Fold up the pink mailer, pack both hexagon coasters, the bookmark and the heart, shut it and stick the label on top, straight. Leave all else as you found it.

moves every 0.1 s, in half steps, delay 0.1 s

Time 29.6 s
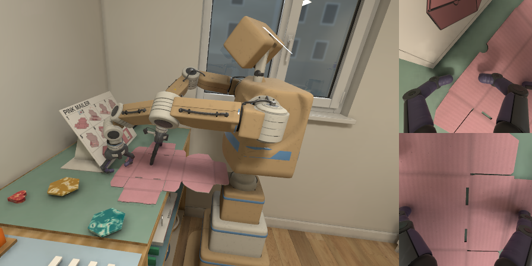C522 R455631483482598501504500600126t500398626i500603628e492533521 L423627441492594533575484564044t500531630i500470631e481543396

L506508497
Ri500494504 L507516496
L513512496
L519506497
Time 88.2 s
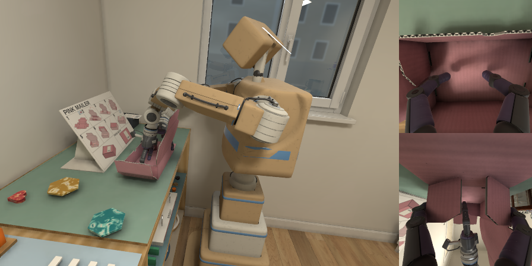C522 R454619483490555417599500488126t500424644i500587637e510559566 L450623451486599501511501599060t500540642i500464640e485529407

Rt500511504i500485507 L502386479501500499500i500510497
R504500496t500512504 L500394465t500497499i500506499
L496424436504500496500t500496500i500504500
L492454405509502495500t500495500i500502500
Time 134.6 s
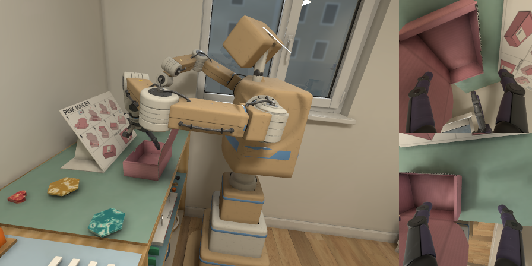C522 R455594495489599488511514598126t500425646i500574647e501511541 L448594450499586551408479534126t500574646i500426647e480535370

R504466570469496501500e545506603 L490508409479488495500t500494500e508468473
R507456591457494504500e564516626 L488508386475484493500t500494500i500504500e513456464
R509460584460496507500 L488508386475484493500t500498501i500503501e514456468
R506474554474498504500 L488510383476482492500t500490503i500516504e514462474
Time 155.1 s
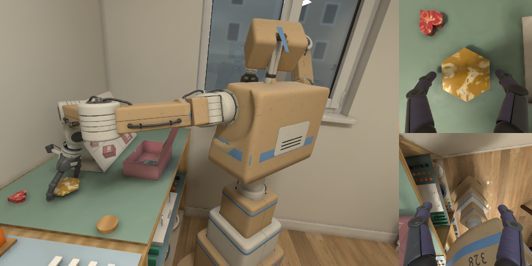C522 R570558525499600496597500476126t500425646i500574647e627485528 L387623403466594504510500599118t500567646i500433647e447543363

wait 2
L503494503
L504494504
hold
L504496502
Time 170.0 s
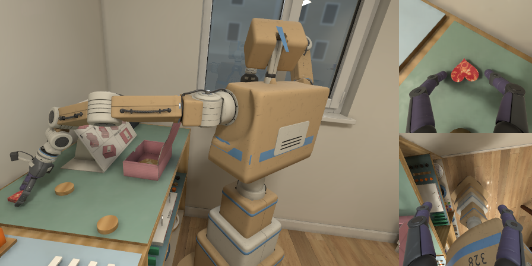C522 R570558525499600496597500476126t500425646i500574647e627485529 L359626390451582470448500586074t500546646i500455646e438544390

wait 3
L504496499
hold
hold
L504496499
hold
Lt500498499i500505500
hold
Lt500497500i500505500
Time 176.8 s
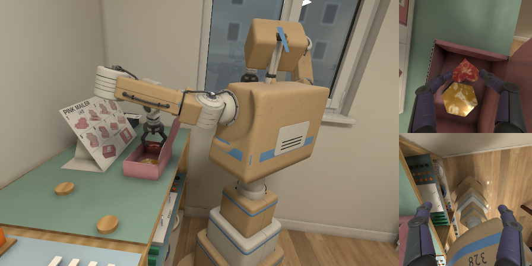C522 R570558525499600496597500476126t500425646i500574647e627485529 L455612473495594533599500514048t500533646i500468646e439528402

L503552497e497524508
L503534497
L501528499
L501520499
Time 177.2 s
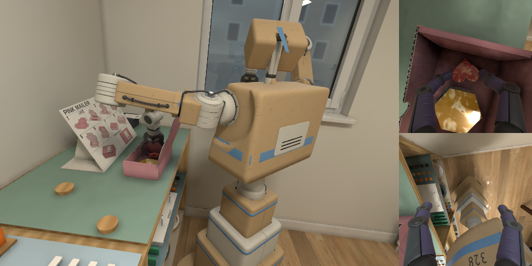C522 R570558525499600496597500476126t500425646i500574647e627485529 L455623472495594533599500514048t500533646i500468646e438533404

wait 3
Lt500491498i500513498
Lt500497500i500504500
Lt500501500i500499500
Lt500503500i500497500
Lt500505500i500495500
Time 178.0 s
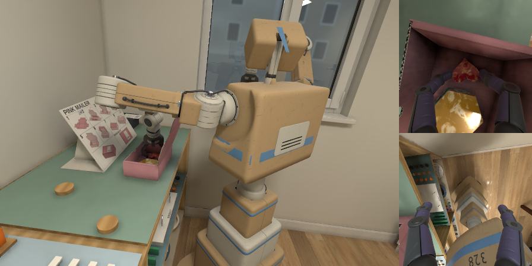C522 R570558525499600496597500476126t500425646i500574647e627485529 L455625472495594534599500514050t500534646i500467646e438535404

Lt500508500i500491500
Lt500509500i500490500
Lt500507500i500490500
Lt500501500i500493500
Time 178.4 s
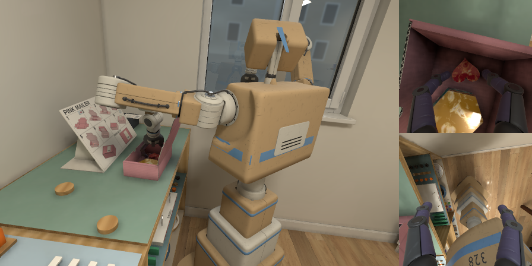C522 R570558525499600496597500476126t500425646i500574647e627485529 L455625472495594534599500514065t500542646i500461646e438535405

Lt500498500i500495500
Lt500497500
Lt500499500i500500501
Lt500495500i500510500
Lt500491499i500517499
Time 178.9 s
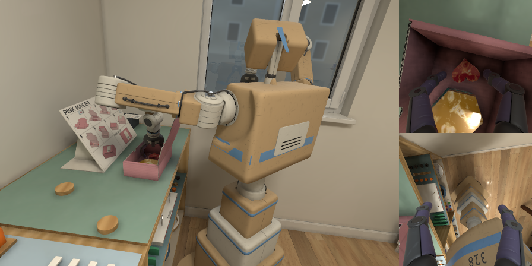C522 R570558525499600496597500476126t500425646i500574647e627485529 L455625472495594534599500514071t500543646i500455646e438535405

L503496500t500488499i500520498
L503478500t500503500i500497500
L503454500t500507501i500490501
L503428500t500508501i500488501
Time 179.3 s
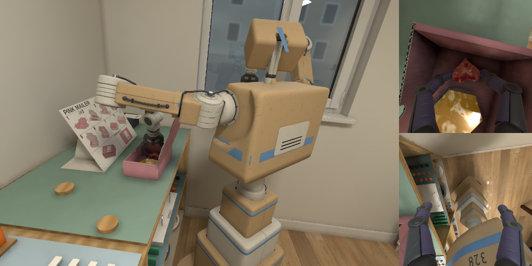C522 R570558525499600496597500476126t500425646i500574647e627485529 L455624472495594534599500514052t500536646i500467646e438535404

L503414500t500503500i500495500
L503404500i500499500
L501404499i500501500
L503436497
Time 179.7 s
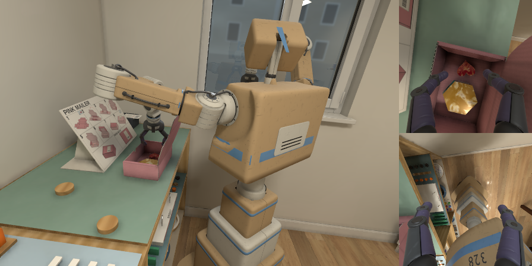C522 R570558525499600496597500476126t500425646i500574647e627485529 L455608472495594534599500514068t500543646i500458647e439527401

hold
hold
L501498501
L499496493500496497500t500506500i500494500
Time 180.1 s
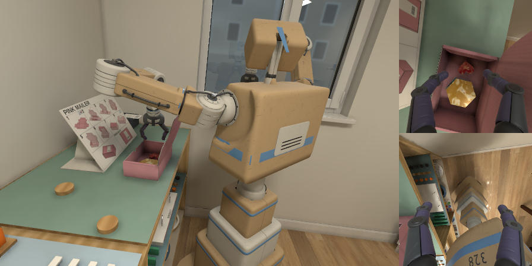C522 R570558525499600496597500476126t500425646i500574647e627485529 L455600472495594534599500514068t500542646i500458647e440523400

L488492457502478487500t500518500i500482500e500508446
L476490417504458475500t500525500i500474500
L474492397504446466500
L475496396503442465500
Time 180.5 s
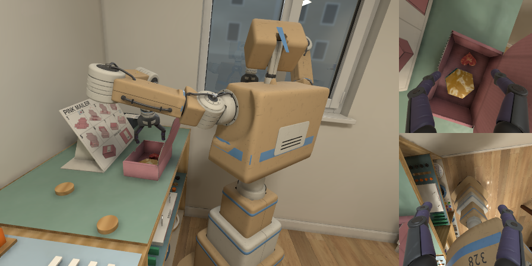C522 R570558525499600496597500476126t500425646i500574647e627485529 L452599462499594535594488533108t500563646i500438647e440526389

L478500396502440466500t500504500
L480502401500442470500
L487502417497450476500t500501500
L492500437495462483500
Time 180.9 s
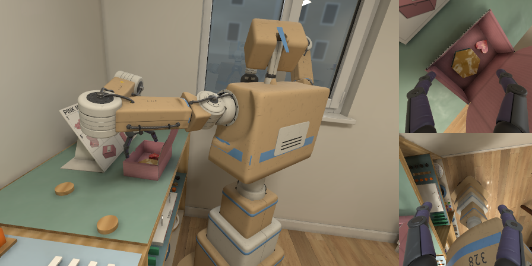C522 R570558525499600496597500476126t500425646i500574647e627485529 L447600441505592539568468566122t500570646i500432647e447539364

L492498450496470487500e521520464
L491498451496472490500e526506463
Re497500503 L489498434494462487500e535490455
L484496411489450483500e548478443
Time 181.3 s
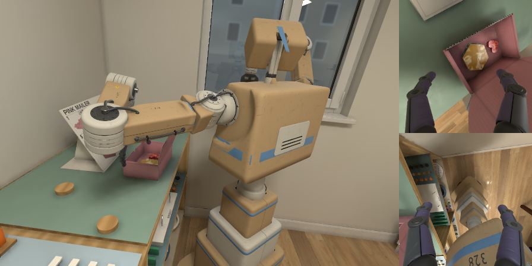C522 R570558525499600496597500476126t500425646i500574647e627485529 L445600430506592538548464580121t500570646i500432647e453544355

L481492396487442482500e556466443
Re499496493 L478488393482440484500e552454453
L478484393480438483500e547442465
L481482393477440483500e541438476
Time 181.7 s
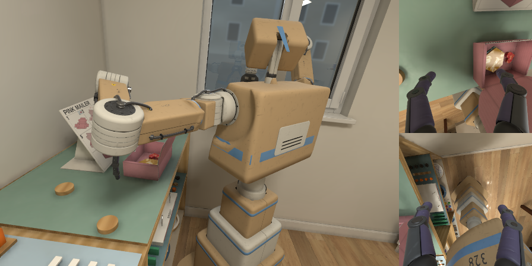C522 R570558525499600496597500476126t500425646i500574647e627485529 L441599409503595531507469595121t500570646i500432647e464538344

L482480394475438485500e535434487
L484480396472438485500e527426500
L485480397472438485500e522422510
L488480400472440485500e516418521
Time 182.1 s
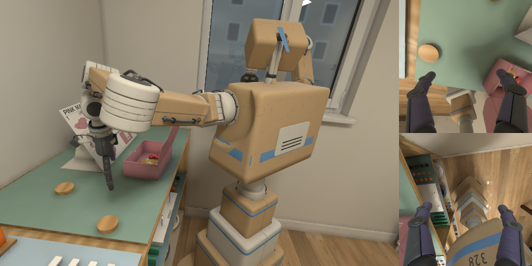C522 R570558525499600496597500476126t500425646i500574647e627484528 L438596390504598519468484593121t500570646i500432647e472525340

L492484426479454489500e508440520
L499492466487478495500e501472513
L502498490
hold
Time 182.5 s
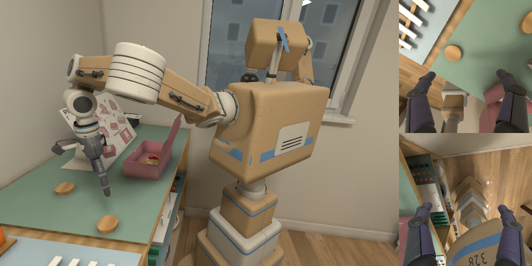C522 R570558525499600496597500476126t500425646i500574647e627484528 L436593375509599506439500580121t500570646i500432647e475513343

B500500499
B501499496
B505497486
B510493473
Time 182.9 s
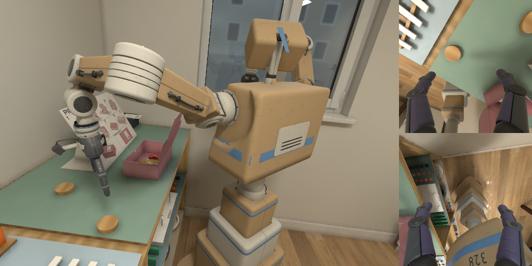C522 R570558525499600496597500476126t500425646i500574647e627485528 L435593376508599506440500580121t500570646i500432647e474512344

B515490460
B519487449
B523483437
B526481428
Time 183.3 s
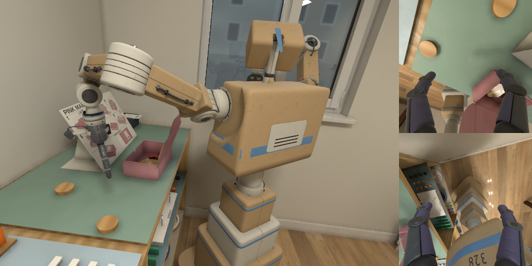C522 R579558532499600496594500466126t500425646i500574647e637485529 L430593397509599505449500586121t500570646i500432647e465513361

B528479422
B528479420
B528479420
B528479422
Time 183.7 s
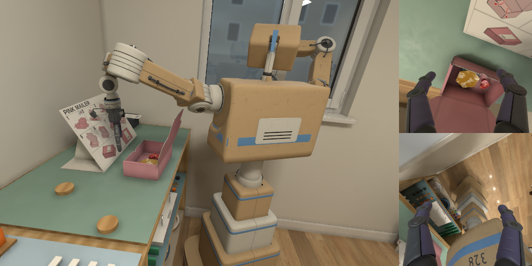C522 R600559542498600496585500447126t500425646i500574647e656485526 L426593442510599503468501595121t500570646i500432647e452513399

B527480425
B524482434
B521485444
B516489456
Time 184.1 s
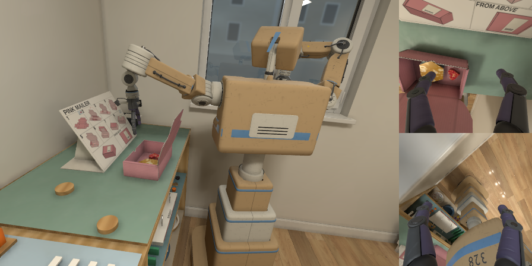C522 R624559547497600497570500429126t500425646i500574647e673485520 L432593489510599500491501600121t500570646i500432647e448513438

B512492468
B507496482
B504500489
B507505482
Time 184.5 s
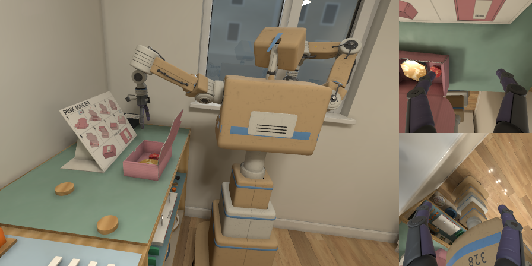C522 R633558547497600497564500423126t500425646i500574647e681485516 L436593505510599500499501600121t500570646i500432647e449512456

B515511466
B524516450
B528519440
B529520435
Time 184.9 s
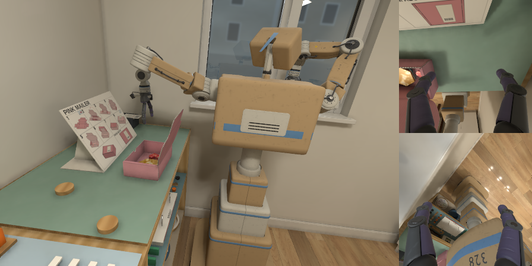C522 R635558547497600498557500418126t500425646i500574647e680485513 L436593523510599499507500600121t500570646i500432647e444513474

B528518438
B524515448
B516511465
B508506483
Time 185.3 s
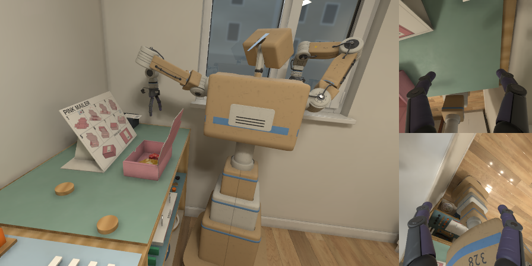C522 R640559550497600498542500409126t500425646i500574647e679485506 L439593562510599497525501597121t500570646i500432647e439512509

hold
hold
hold
L501498501
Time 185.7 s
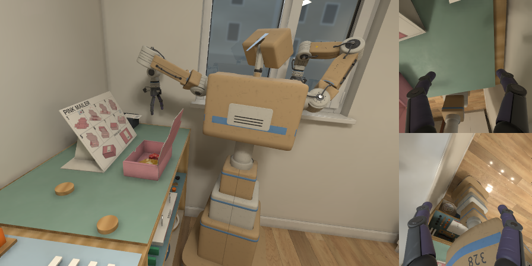C522 R641558549496600499540500408126t500425646i500574647e678485505 L440593564510599497527500596121t500570646i500432647e439512515

hold
hold
hold
hold
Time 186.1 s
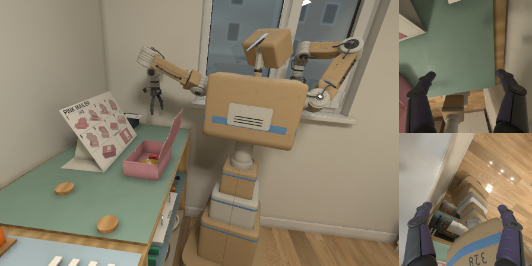C522 R641558550497600498540500408126t500425646i500574647e678485506 L440593565510599497527500596121t500570646i500432647e438513515

Lt500505498i500494498
Lt500516492i500483493
Lt500526485i500473486
Lt500525484i500472484
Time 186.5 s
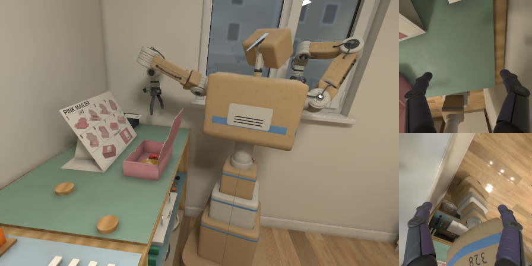C522 R641558550497600498540500408126t500425646i500574647e678485506 L440593565510599497527500596126t500580642i500422643e438513515

Lt500516487
hold
Li500497497
hold
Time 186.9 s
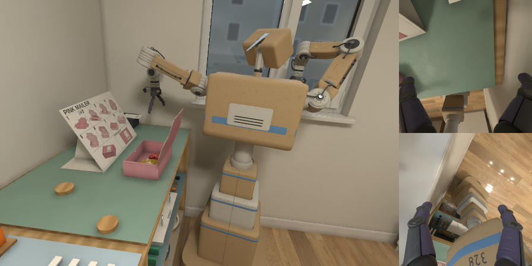C522 R641558549497600498540500408126t500425646i500574647e678485506 L440593565510599497527500596126t500600627i500399630e439513515

L494498500t500494506i500506504
L460500509501492507500t500489510i500513508e509478516
L423500519502484514500t500495505i500503503e518460529
L401500525505482520500t500493504i500511506e521458538
L397500526506482522500t500497503i500503501e512478540
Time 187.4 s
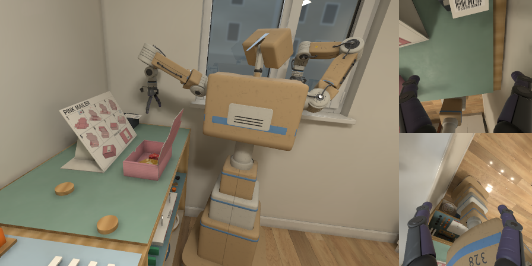C522 R641558549497600498540500408126t500425646i500574647e678485506 L432594567506600498522501598126t500592635i500406635e440509518

L393500525506482522500t500497503i500502500
L394502521506484522500t500501500i500505503
L392502515505488523500t500499500i500502501
L393504508502492523500
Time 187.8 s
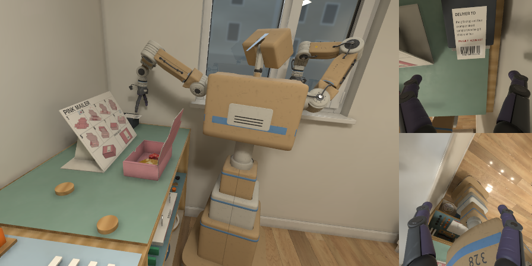C522 R641558550497600498540500408126t500425646i500574647e678485506 L410595572493600500510500600126t500589637i500410636e441507526

L394506502502492523500
L397508497503492524500
L404512487503492524500
L410520476500492524500t500501500
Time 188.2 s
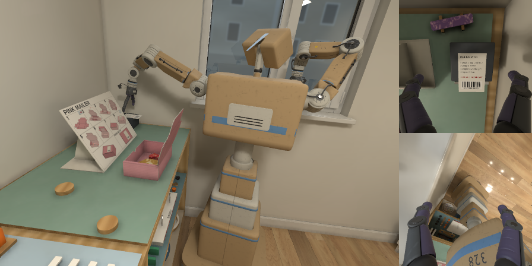C522 R641558550496600498540500408126t500425646i500574647e678485506 L389597573479598500504500600126t500588637i500412637e440511534

L419526468500492521500
L425528463500490521500
L430530459502490523500
L435528459500490521500
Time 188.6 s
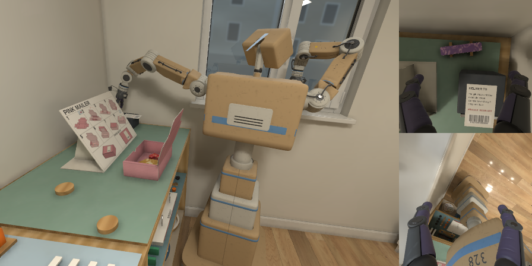C522 R641558550496600498540500408126t500425646i500574647e678485506 L371602567466594499497501600126t500589637i500412637e438518536

L459518473499494514500
hold
hold
hold
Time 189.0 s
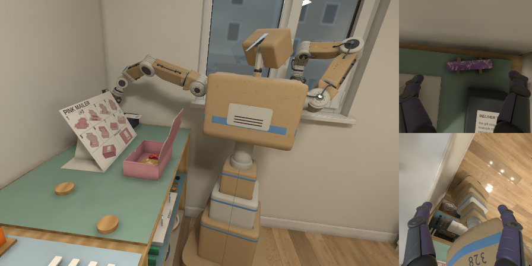C522 R641558549496600498540500408126t500425646i500574647e678485506 L362606562457590496493501600126t500589637i500412637e436523536

L490524501501498501500
L478550509
L477562513501498501500
L480554510501498501500
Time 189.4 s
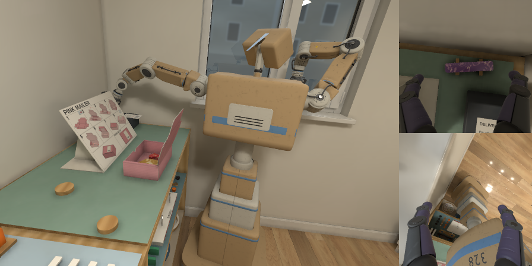C522 R641558549496600498540500408126t500425646i500574647e678485506 L360609562456590496492500600126t500589637i500412637e436529539

L487544504501498501500
L493534498
L494526497
L495522494e505520512
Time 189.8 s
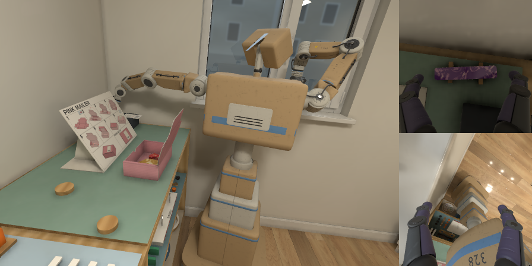C522 R641558550497600498540500408126t500425646i500574647e678485506 L356621565456590496491500600126t500589637i500412637e436541544

L496520496e504504510
L502516496e502498509
L506512495499500499500e503502506
hold
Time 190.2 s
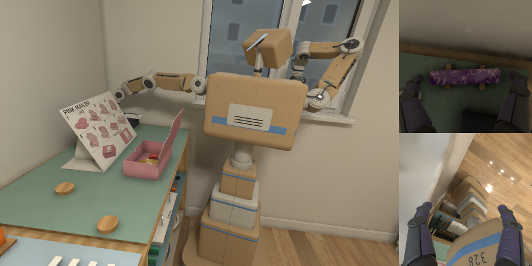C522 R641558549497600498540500408126t500425646i500574647e678485506 L355626565456590496490499600126t500589637i500412637e437544546

hold
hold
hold
Lt500488508i500509507
Lt500487508i500510507
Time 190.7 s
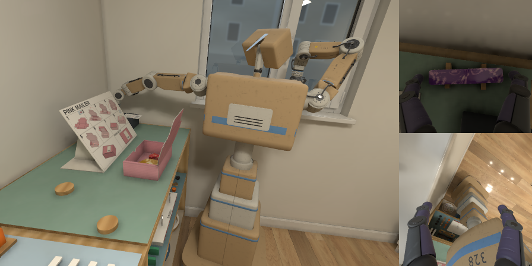C522 R641558549497600498540500408126t500425646i500574647e678485505 L355626564456590496490500600126t500589637i500412637e437544546

Lt500487507i500511507
Lt500490503i500513505
Lt500497500i500501500
Lt500501499i500507502
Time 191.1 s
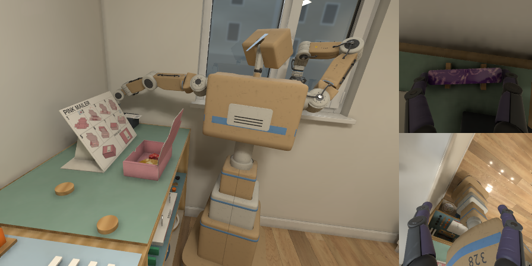C522 R641558550497600498540500408126t500425646i500574647e678485506 L355626564456590496490500600126t500576645i500421644e437544546

Lt500497501i500513505
Lt500493503i500518506
Lt500490504i500515505
Lt500482507i500520507
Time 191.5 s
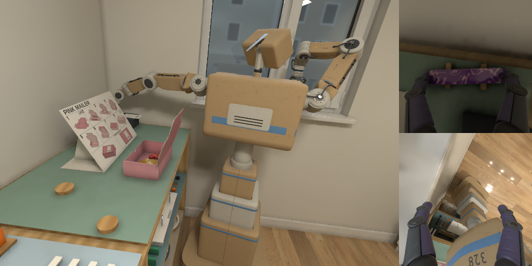C522 R641558549497600498540500408126t500425646i500574647e678485506 L355626564456590496490500600126t500578643i500424645e437544546

hold
Lt500484506i500521507
Lt500486505i500523507
L503490497
L503476497
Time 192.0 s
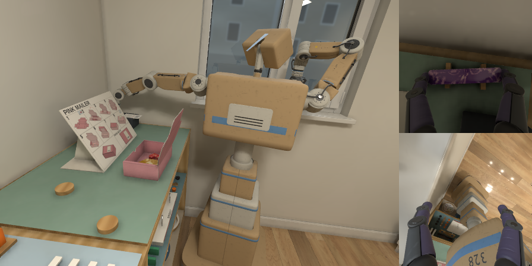C522 R641558549497600498540500408126t500425646i500574647e678485506 L355626564456590496490500600126t500576645i500422645e437544546

L506464497
L510460496
L514464495e494474484
L516466494e494468481
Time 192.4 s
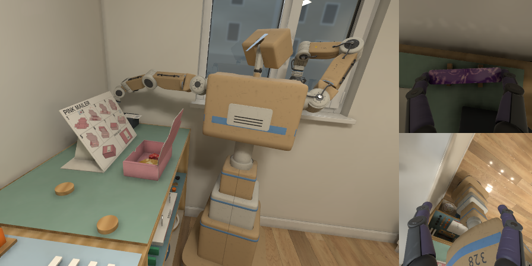C522 R641558550497600498540500408126t500425646i500574647e678485506 L355621565457590496490500600126t500576645i500423645e437542546

L516466494
L514462495
L520446498
L532430503500502497500
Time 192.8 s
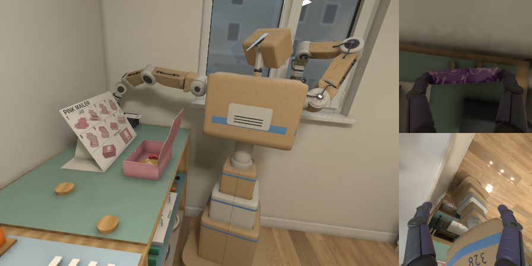C522 R641558549497600498540500408126t500425646i500574647e678485506 L358615564456590496491500600126t500576645i500423645e436534542

L553424511500506492500
L577434522501510483500
L591448528501514477500
L602458532500516473500
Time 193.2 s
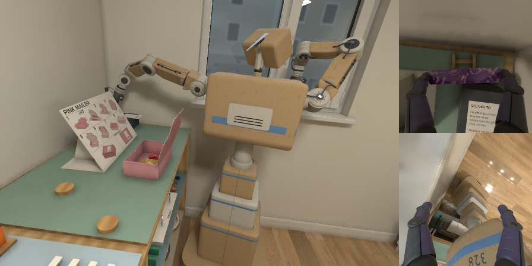C522 R641558549497600498540500408126t500425646i500574647e678485506 L365603566459591497493500600126t500576645i500423645e437520537

L609470525500514473500
L613478514500512473500
L615486501500508473500
L616490494498508474500
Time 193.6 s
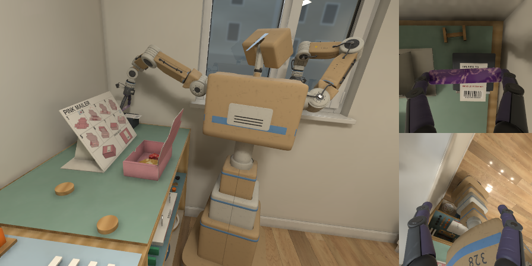C522 R641558550497600498540500408126t500425646i500574647e678485506 L388596573476597501504500600126t500576645i500423645e440511532

L617494488498510477500
L618494484498512477500
L617496477497514476500e500496462
L615498471495518477500
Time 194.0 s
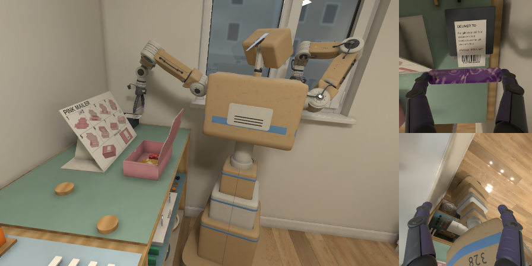C522 R641558549497600498540500408126t500425646i500574647e678485506 L412595571490599501511500599126t500576645i500423645e442506524

L610498470497520479500
L606498471497518481500
L573496479498512486500
hold
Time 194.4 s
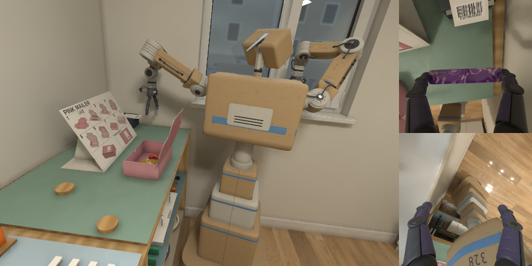C522 R641558549497600498540500408126t500425646i500574647e678485506 L434595566503600499523500597126t500576645i500423645e442505516

hold
hold
L501498499
hold
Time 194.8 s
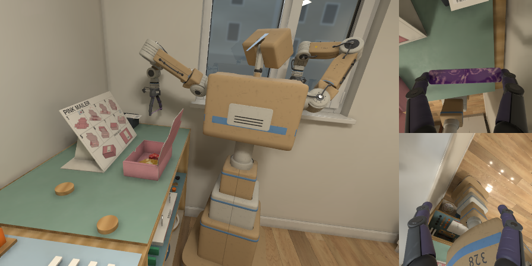C522 R640558550497600498540500408126t500425646i500574647e678485506 L438595565506600498525500597126t500576645i500423645e442505515

R503494497e502502509 L503492497
R500482497e510500520 L501480499e504476504
R500464497e514492528 L501464499e508452506
R503450497e511482527 L501450499e510440505
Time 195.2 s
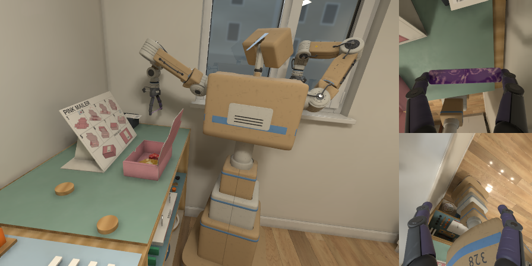C522 R640557549496600498540500408126t500425646i500574647e679485507 L438593565506600498525500597126t500576645i500423645e442503515

R503446497e503470519 L502442496e508438503
R500446497e498460510 L502442496e508440503
R500454497e497456506 L500452497e504448504
R500454497e497456503 L501454499e504448507
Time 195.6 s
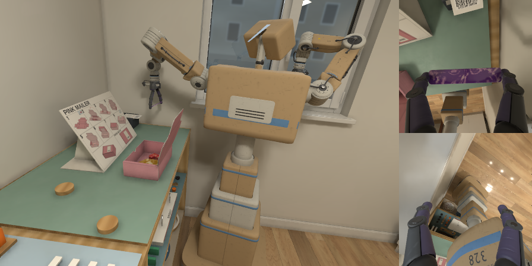C522 R641548550496600499540500408126t500425646i500574647e680479511 L438584565506600498525500597126t500576645i500423645e445491516

R502460496e500458503 L501458499e504450507
R503472497e504468504 L503470497t500485505i500522507e501458507
Le500478506
L502496496
